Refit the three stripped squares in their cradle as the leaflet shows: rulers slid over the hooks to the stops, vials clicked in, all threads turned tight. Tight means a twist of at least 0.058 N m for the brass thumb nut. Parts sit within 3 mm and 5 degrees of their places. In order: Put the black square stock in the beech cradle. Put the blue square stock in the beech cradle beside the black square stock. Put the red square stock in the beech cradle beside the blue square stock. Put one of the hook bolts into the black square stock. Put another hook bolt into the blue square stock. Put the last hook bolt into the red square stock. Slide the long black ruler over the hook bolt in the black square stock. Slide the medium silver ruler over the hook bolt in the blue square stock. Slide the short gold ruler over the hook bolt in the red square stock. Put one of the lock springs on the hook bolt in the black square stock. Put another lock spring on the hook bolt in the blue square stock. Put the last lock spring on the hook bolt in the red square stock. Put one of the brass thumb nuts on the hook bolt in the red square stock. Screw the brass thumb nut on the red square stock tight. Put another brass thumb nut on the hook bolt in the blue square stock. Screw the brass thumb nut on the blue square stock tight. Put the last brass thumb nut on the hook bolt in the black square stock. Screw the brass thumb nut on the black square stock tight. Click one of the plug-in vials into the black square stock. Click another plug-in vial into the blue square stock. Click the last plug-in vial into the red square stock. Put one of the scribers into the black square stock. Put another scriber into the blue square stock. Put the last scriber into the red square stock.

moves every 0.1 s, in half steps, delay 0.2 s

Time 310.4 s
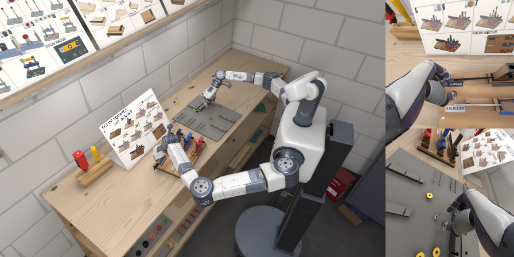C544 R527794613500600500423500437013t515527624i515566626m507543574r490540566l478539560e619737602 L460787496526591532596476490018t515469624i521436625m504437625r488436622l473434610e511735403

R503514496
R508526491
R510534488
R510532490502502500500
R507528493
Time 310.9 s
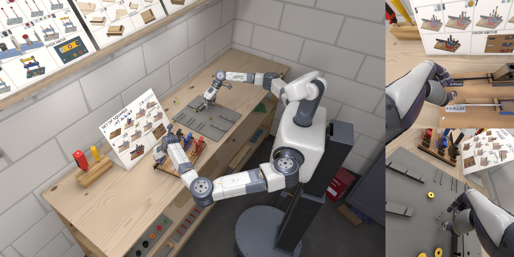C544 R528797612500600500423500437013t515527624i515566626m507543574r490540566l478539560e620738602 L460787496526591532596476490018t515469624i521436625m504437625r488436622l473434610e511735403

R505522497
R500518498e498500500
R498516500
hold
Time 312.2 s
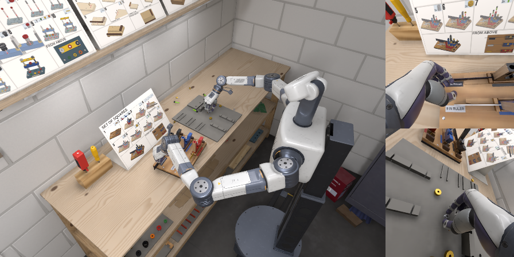C544 R529804610500600501422500437002t515533625i516558626m506543574r490540566l478539560e621739602 L460787496526591532596476490018t515469624i521436625m504437625r488436622l473434610e511735403

Rt500506498i501493497m500500499r500500498l501500498
Rt500508498i501491497m500500497r500500497l501500497
Rt501509497r500500497
Rm500500497r500500497l501500497
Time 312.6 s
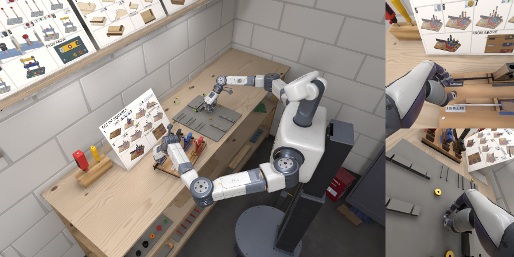C544 R529804610500600501422500437000t515534625i516555626m506543574r490540565l479539559e621739602 L460787496526591532596476490018t515469624i521436625m504437625r488436622l473434610e511735403

Rt501508498m500500497r500500497
R500498500m500500497r500500497l500500498
R500492500m500500497r500500497l500500498
R500480500
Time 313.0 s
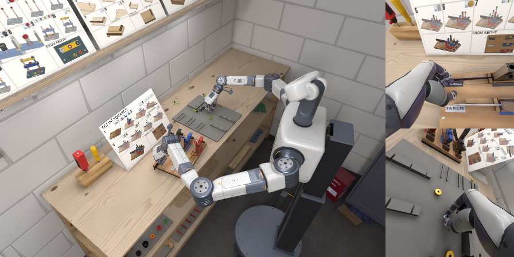C544 R529804610500600501422500437000t515534624i516555626m507544569r490540561l479539556e621739602 L460787496526591532596476490018t515469624i521436625m504437625r488436622l473434610e511735403

R498466500m500500497r500501498l500501498
R498466500
R500480500
Rm500501499r499501499l500501499
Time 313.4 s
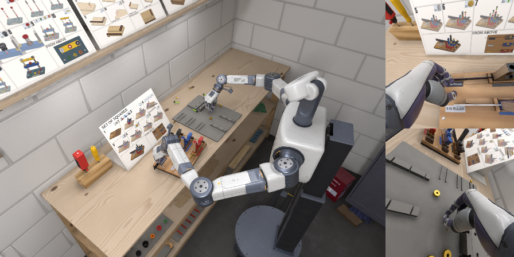C544 R529799610500600501422500437000t515534625i516555626m507544566r490540558l479540553e622737602 L460787496526591532596476490018t515469624i521436625m504437625r488436622l473434610e511735403

hold
R500500500
R498496498
R490484480500508500500
R479470459500516500500
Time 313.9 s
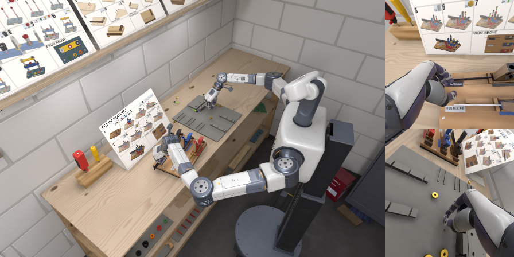C544 R529798610500600501422500437001t515534625i516555626m507545565r490541557l478541552e622737603 L460787496526591532596476490018t515469624i521436625m504437625r488436622l473434610e511735403

R465462428500528500500
R452462407500536500500
R447466394498542500500e487482502
R445468392498544500500
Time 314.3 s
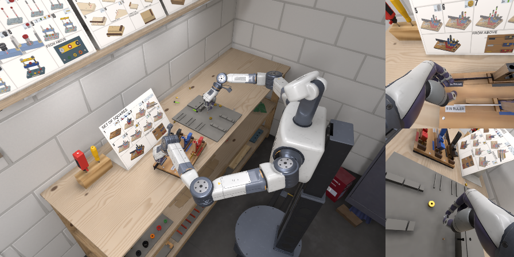C544 R524792601500600501415501448001t515534625i516555626m507545565r490541557l478541552e623735603 L460787496526591532596476490018t515469624i521436625m504437625r488436622l473434610e511735403

R446472390500544500500
R446476390500544502500
R446476390500546502500t502508498r500501500
R445478392500546502500
